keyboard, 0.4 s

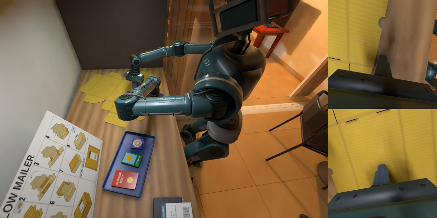R -163 724 818, -8 96 -26, -95 0 30, 0. L -23 727 663, 0 100 -1, 96 0 -29, 0. Base. Camera 743, 4 74 67, 100 -6 0

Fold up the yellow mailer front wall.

R> f9 L> f8
